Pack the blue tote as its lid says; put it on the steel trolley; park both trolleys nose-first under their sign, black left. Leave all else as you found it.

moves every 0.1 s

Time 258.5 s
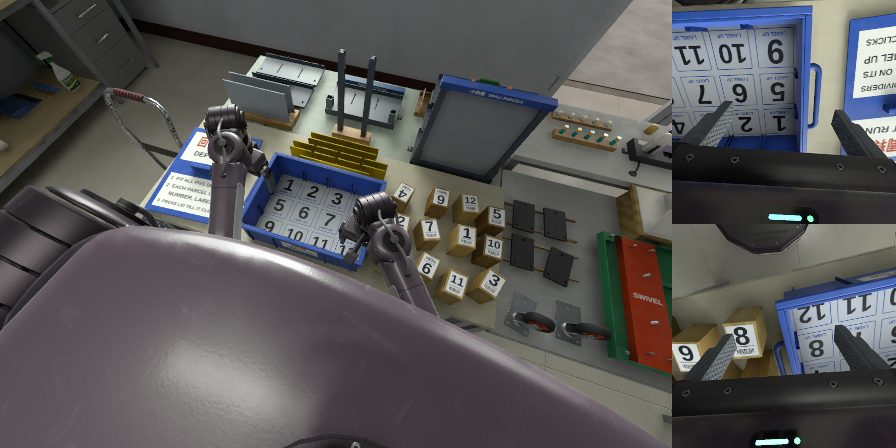C565 R521672310500600500410500544110e550622224 L446661358500600500410500544110e451623269 E526564

R500499499 L500499499
E490496
E465486
R501500498 L501499498 E434475
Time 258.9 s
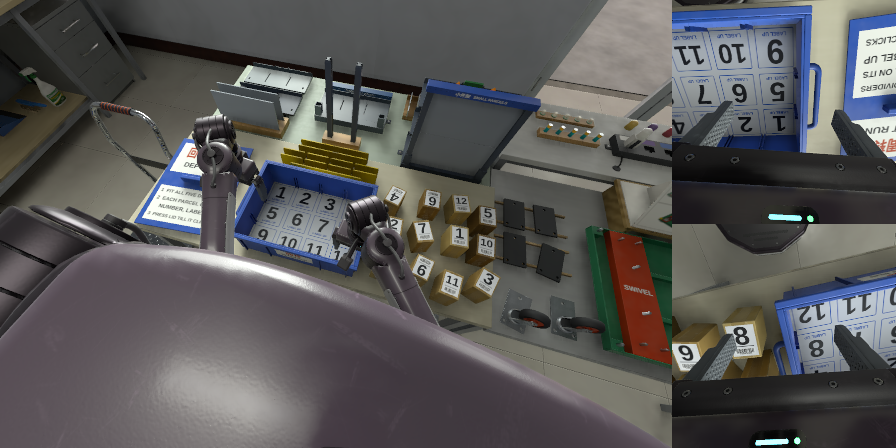C563 R515672311500600500407500537110e551623227 L436662352500600500407500537110e448624264 E521562

E413467
E413467
E435475
hold
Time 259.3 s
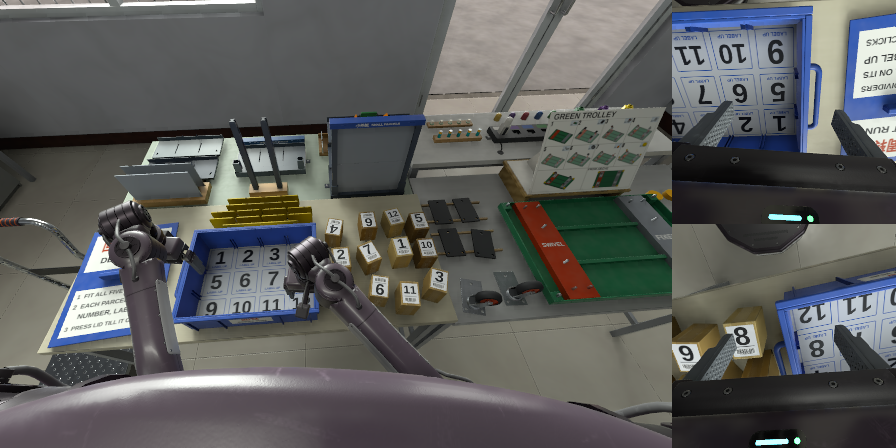C555 R488675308500600500400500504110e549625242 L399664321500600500400500504110e440626242 E502555

hold
hold
hold
hold
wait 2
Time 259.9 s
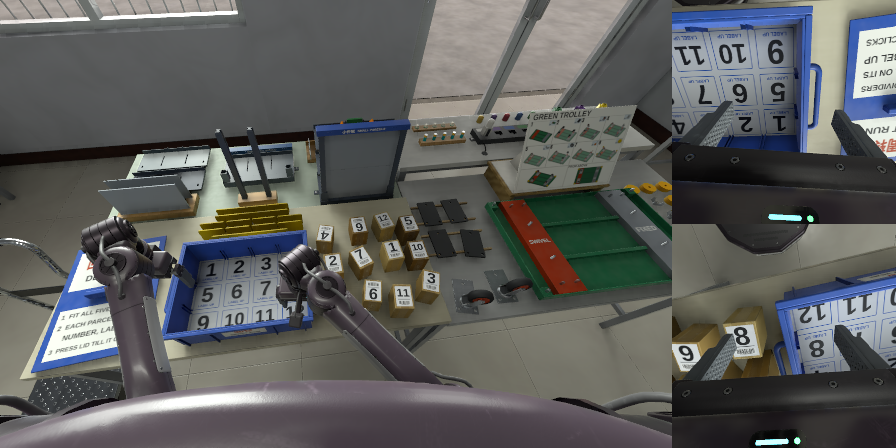C555 R485675308500600500400500501110e549626243 L396664318500600500400500501110e440627240 E500554

B502503503
B506510512
B511519523
B516529535
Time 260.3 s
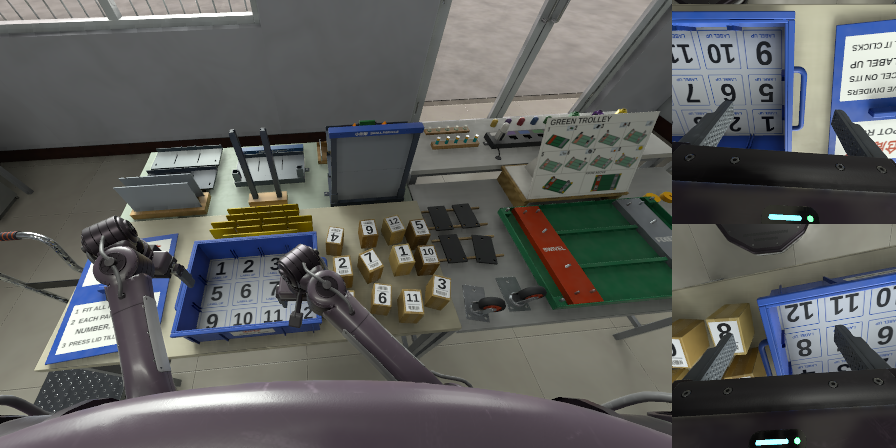C554 R484675308499600500400499501110e548626243 L395664318500600500400500501110e439627241 E500554

B520538545
B524546553
B526551558
B527554563
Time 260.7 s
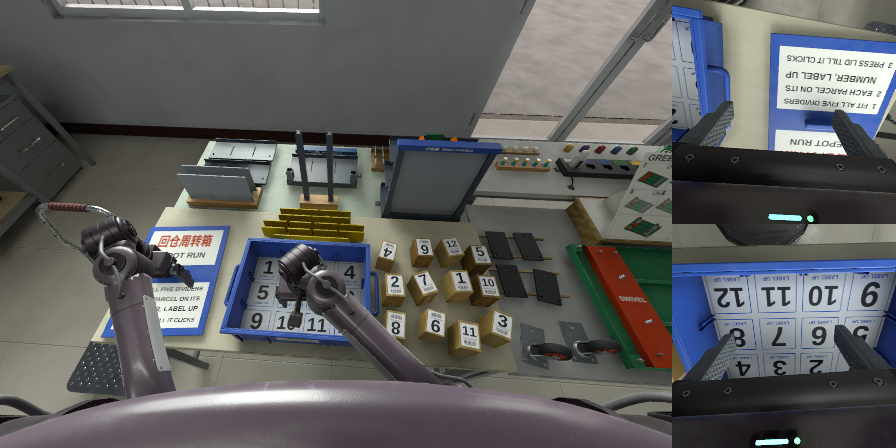C555 R485675308500600500400500501110e552626240 L396664317500600500400500501110e443626240 E500554

B528556566
B528555565
B527554563
B525550559
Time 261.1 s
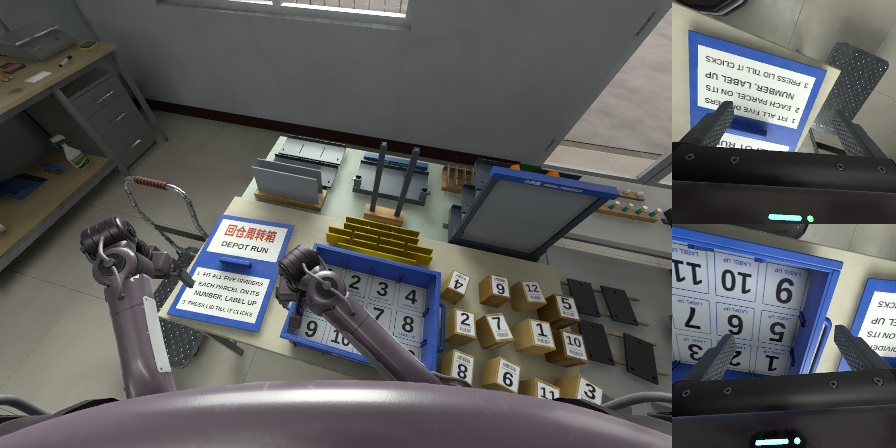C555 R485675307500600500400500501110e553626240 L396665317501600500400501501110e444626239 E500554

B523545553
B520538545
B517530536
B512521526
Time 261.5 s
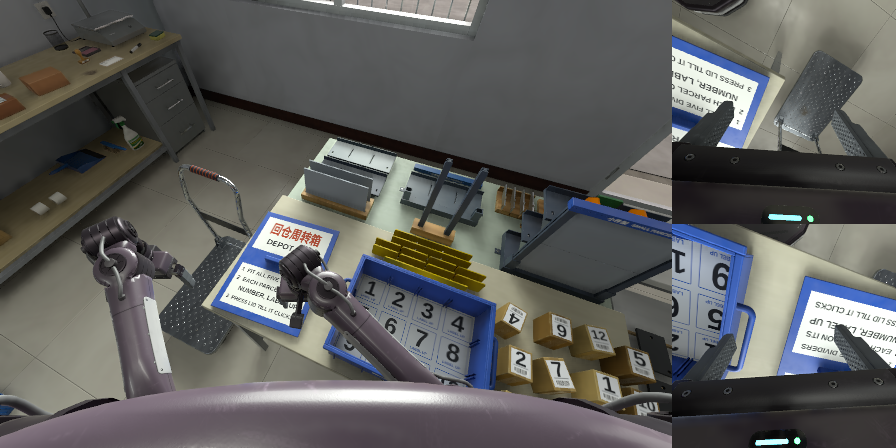C555 R486675307500600500400500501110e553626241 L397665317501600500400501501110e443627239 E500554

B506511514
hold
hold
hold
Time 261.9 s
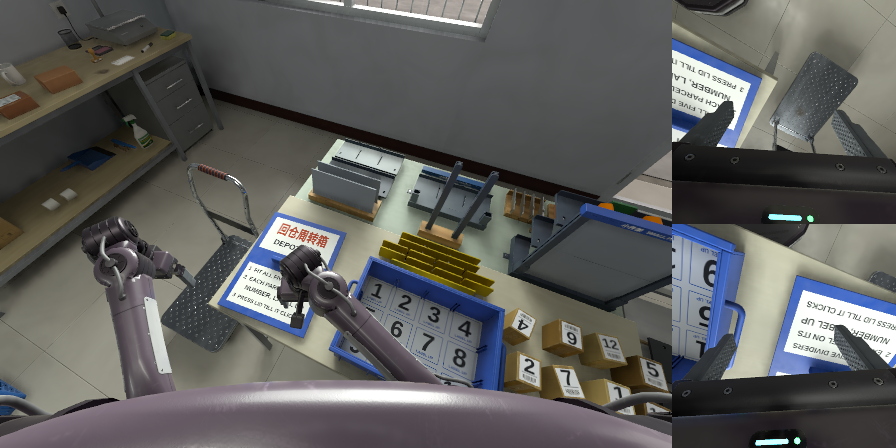C555 R486675308500600500400500501110e549626243 L397664317500600500400500501110e440627240 E500554

hold
hold
hold
hold
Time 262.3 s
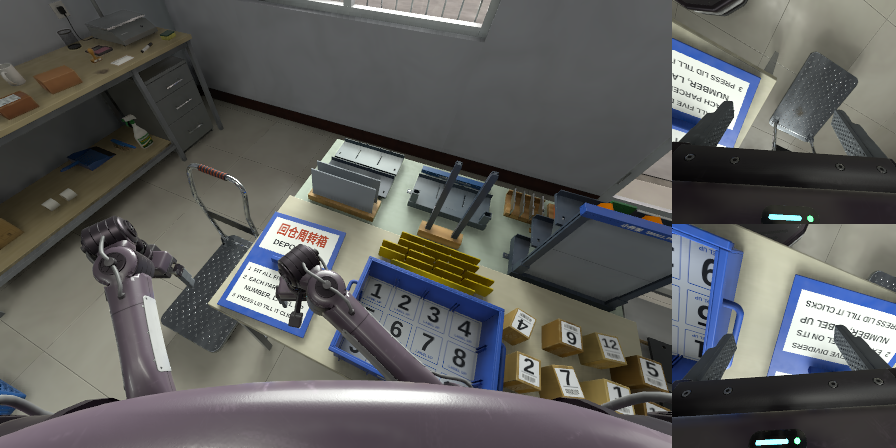C555 R485675308500600500400500501110e549626243 L396665318501600500400501501110e440626240 E500554

hold
hold
hold
R506498502503498500460 L502497500503502502460
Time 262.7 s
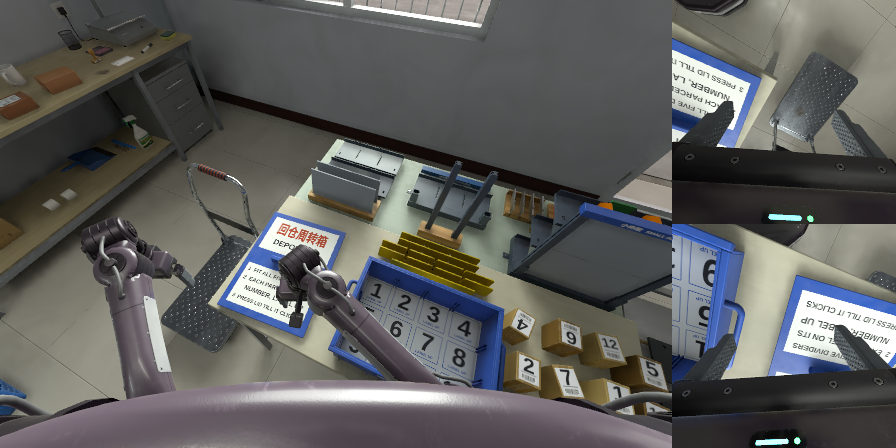C555 R485675308500600500400500500110e549626243 L396664318500600500400500501110e440627240 E500554

R512496506507497501460 L502495502506505505460
R520495509510495501460 L504492503508508507460
R525494511513493501500 L506490503510510509500
R527493513514492502500 L507489503511511510500
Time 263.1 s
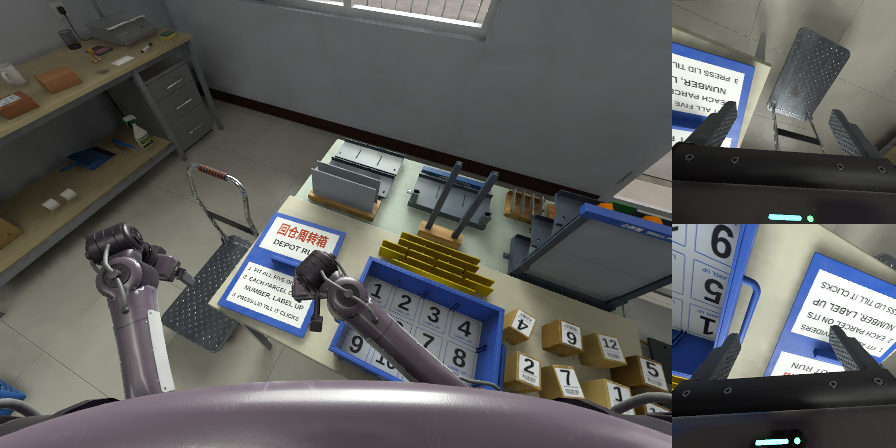C555 R494673313498598517400499491092e560627242 L398661319489598514402487513097e443627234 E500554

R527492513514492502460 L507489503511511510460
R526492513515493501460 L505490504511510509460
R525493513515493501460 L505491505511510509465
R526492514514492502460 L506490505511511509500
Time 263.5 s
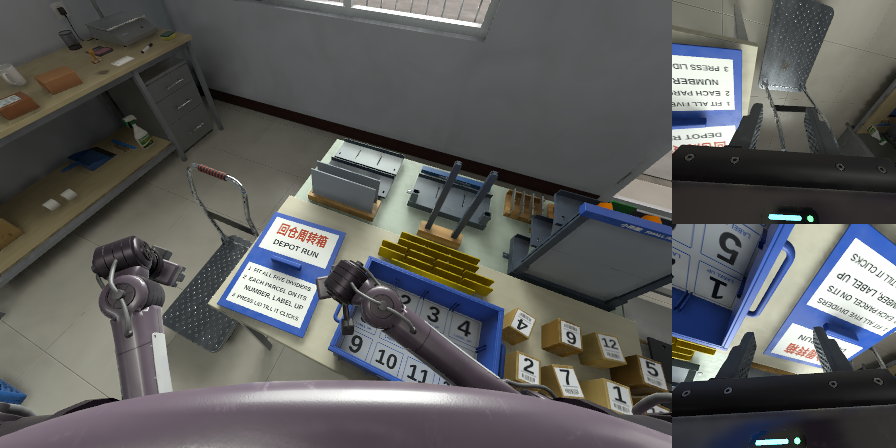C555 R505670319493592538402501480056e578624241 L400657322479592533408470525040e446627224 E500554

R526492513514492502460 L507490504511511509500
R526492512515493502467 L507490503511510510500
R526491513515493502500 L507490503511510510500
R526491513514493501500 L507490504511511510500
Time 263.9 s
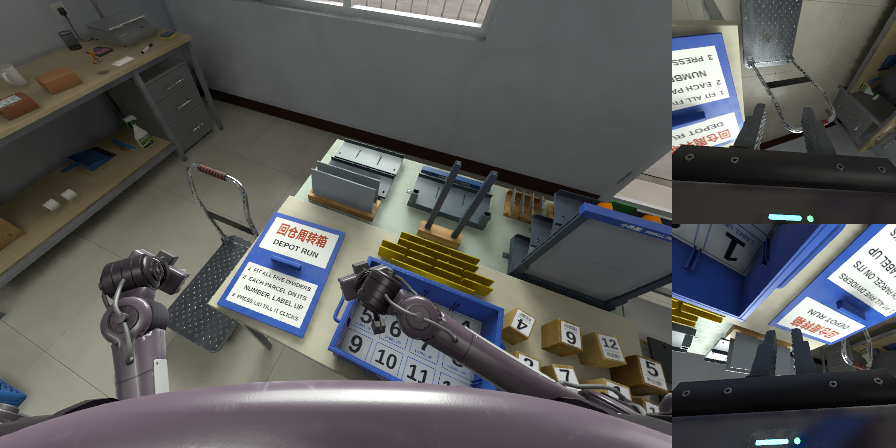C555 R517666325485581556405504469016e596617241 L402653324473582551418453533040e449624214 E500554

R525492512514492501500 L507490504512511509500
R524491512515492501500 L506490504512511509500
R525491511514493501500 L507490504511511509500
R525491511512493501500 L508491503508511508500
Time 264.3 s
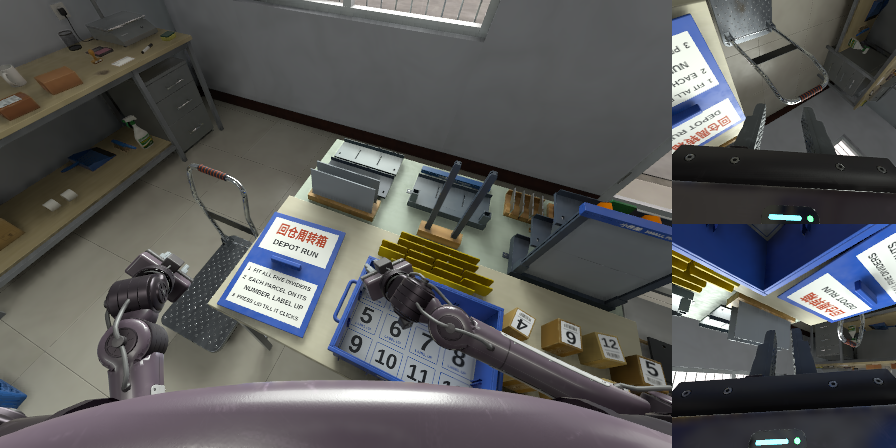C555 R528662331477568570409510459016e609607239 L406649326473568569432436537040e452621205 E500554

R524492511509492500500 L508492502505510507500
R524494510501491497500 L508494502498511504500
R524496508493491493500 L508496501491512502500
R524496507490492491500 L507498500487511501500e498511528
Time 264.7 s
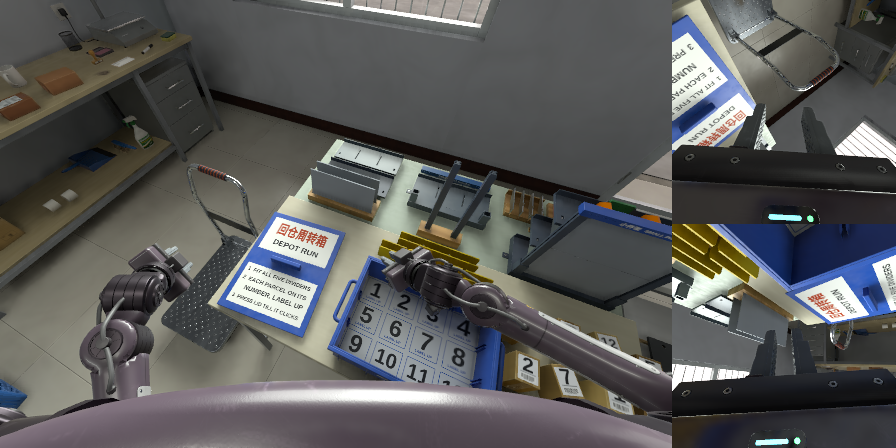C555 R539660335472571565416515447016e618597241 L409646327481571568444435551040e448621205 E500554

R525496507489492491500 L507498499485511501500e511513541
R526496506488491491500 L507497498486511501500e522512552
R525496505489492492500 L506498497490508500500e521507546
R516497502493495495500 L504499497495504500500e504503524
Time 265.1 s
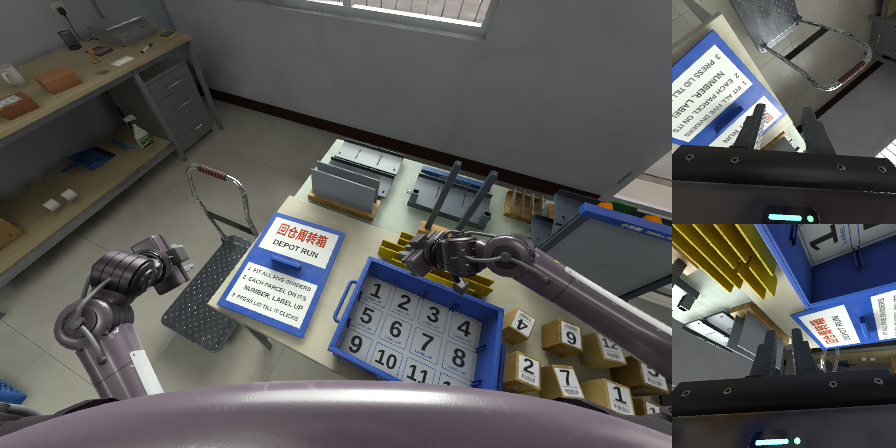C555 R549658338474583550425515436016e620592247 L412645326489581557452445569040e455626222 E500554

Le485502504
Le474502496
L498500498e470500495
Le468499494
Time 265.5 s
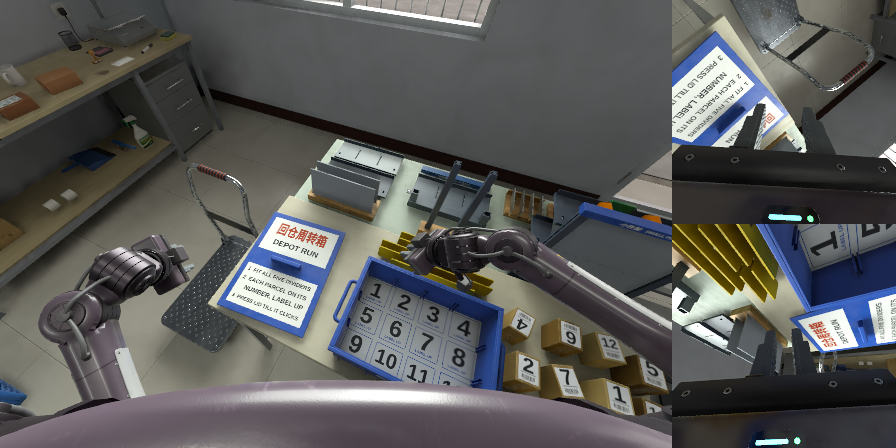C555 R550658337475584549426515435016e621592249 L412645326489582557453445569040e446626222 E500554

Le466497493
Le465495492
Le464492492
Le462490492
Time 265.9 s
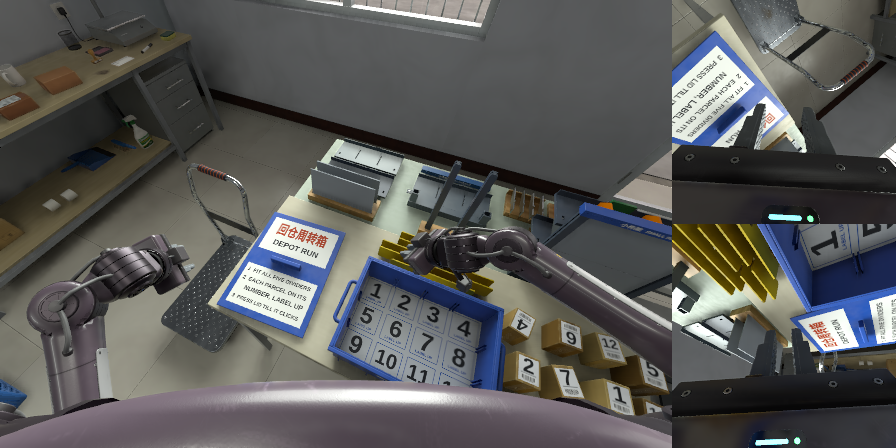C555 R550658337474584548426515435016e620592248 L412645326489582557453445569040e430624218 E500554

Le461487493
Le461485494
Le461482496
Le462480497
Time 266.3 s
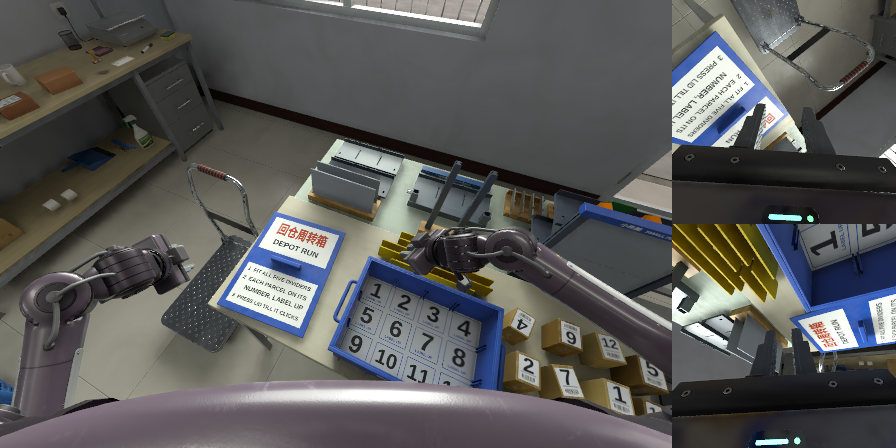C555 R550658337475584548426515435016e620592248 L412645326489582557453446569040e413617215 E500554

Le463477499
Le464475501
Le465473503
Le466471505
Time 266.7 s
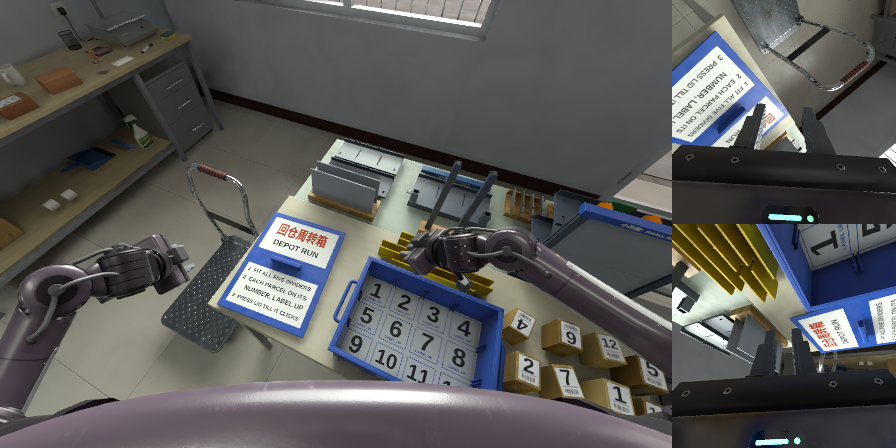C555 R550658337475584548426515435016e620592248 L412645326489582557453445569040e397606214 E500554

Le468469507
Le471468509
Le473466511
L501499499e475465513
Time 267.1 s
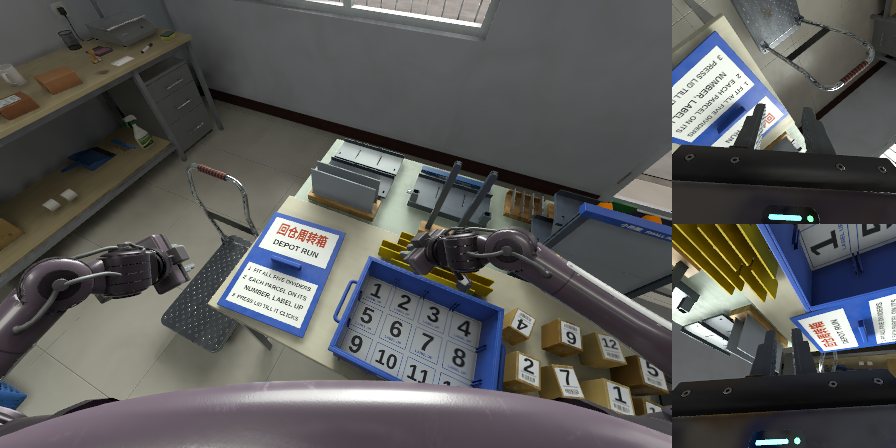C555 R550658338475584548426515435016e621592248 L412645326489582557453446569040e384591217 E500554

Le477464515
Le480464516
L500499499e482462518
Le484461519
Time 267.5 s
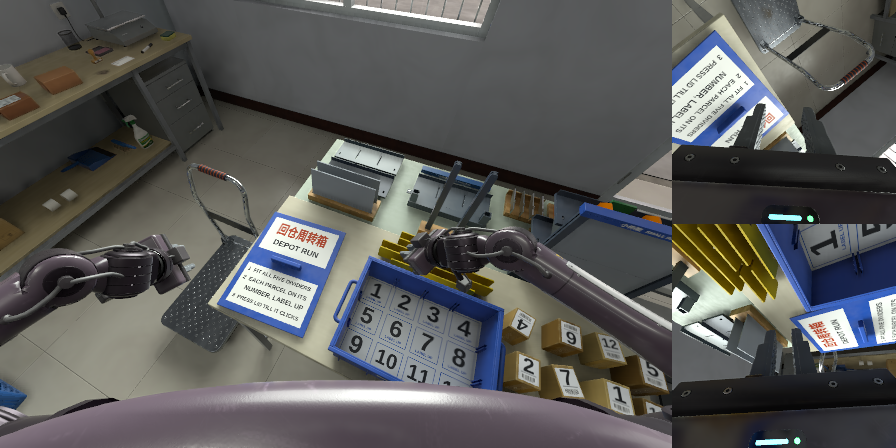C555 R550658337475584548426515435016e621592248 L412645326489582557453445569040e375575224 E500554

Le488463520
Le492467520
Le495474517
R508499501498498498500 L504498498495505500500
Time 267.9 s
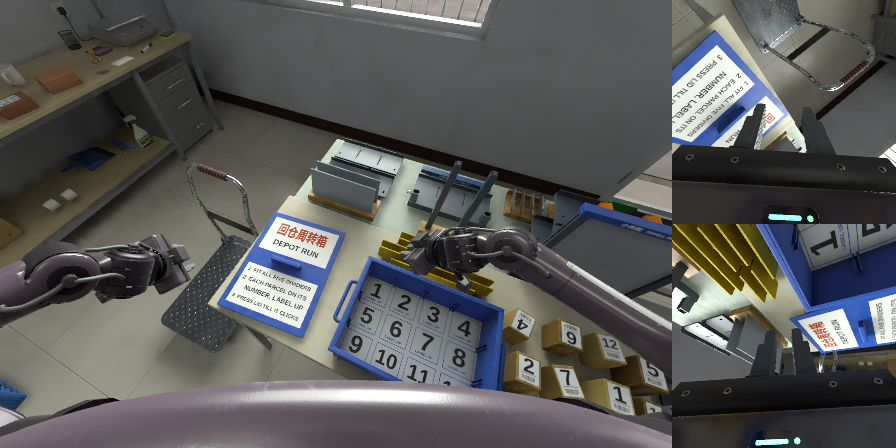C555 R550658337475584548426515434016e621592248 L413645326490582556453446570040e372561232 E500554

R519497504493494494500 L508496498488511500500e500449547
R526495507490492492500 L508495498484513501500e507444554
R527495508489492491500 L508497497484512502500e511456543
R527496506489492491500 L508497497486512501500
